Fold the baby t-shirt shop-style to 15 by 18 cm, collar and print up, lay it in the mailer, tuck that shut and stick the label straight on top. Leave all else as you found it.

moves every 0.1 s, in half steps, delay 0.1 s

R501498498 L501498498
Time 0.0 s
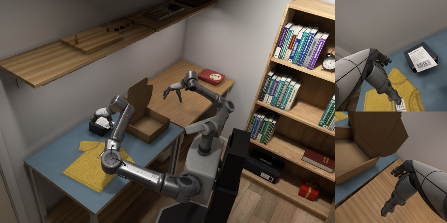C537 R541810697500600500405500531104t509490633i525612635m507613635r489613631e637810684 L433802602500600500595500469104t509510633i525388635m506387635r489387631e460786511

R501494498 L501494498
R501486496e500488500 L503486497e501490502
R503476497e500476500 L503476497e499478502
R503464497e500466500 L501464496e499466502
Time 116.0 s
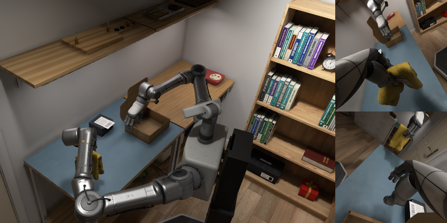C537 R481799603500600500439500421053t513516634i525586636m507585636r488585632e572735662 L432783519500600499469499405004t517459634i525440636m506438636r488445631e454747417

Lt502483494
Lt502483494
Lt502483494
Lt502483494
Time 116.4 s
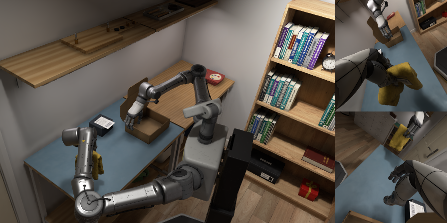C537 R481799603500600500439500421053t513516634i525586636m507585636r488585632e572735662 L432783519500600499469499405004t517459634i525440636m506438636r488445631e454747417

Lt502483494
Lt502483494
Lt502483494
Lt502483494
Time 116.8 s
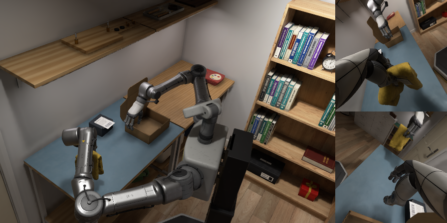C537 R481799603500600500439500421053t513516634i525586636m507585636r488585632e572735662 L432783519500600499469499405004t517459634i525440636m506438636r488445631e454747417

Lt502483494 B499497498
Lt502483494 B498488493
Lt502483494 B496476485
Lt502483494 B493464477
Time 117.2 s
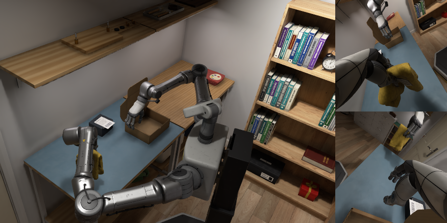C537 R485799608500600501437501422053t513516634i525586636m507585636r488586632e578735667 L434783525500600500467500406004t517459634i525440636m506438636r488445631e455747424

Lt502483494 B490453470
Lt502483494 B489445465
Lt502483494 B488439461
Lt502483494 B487437459
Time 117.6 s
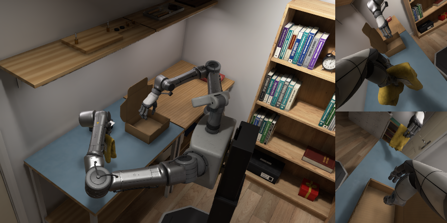C537 R505799634500600500431500428053t513516634i525586636m507585636r488586632e598735681 L447783556500600500459500409004t517459634i525440636m506438636r488445631e457747447

Lt502483494 B486438460
Lt502483494 B487441461
Lt502483494 B489447465
Lt502483494 B491454470
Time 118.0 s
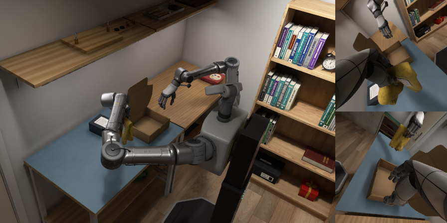C537 R534799665500600500423500436053t513516634i525586636m507585636r488585632e632735700 L467783594500600499449499414004t517458634i525439636m506438636r488445631e465747485

Lt502483494 B493464478
Lt502483494 B496477485
Lt502483494 B498490493
Lt502483494i498511496
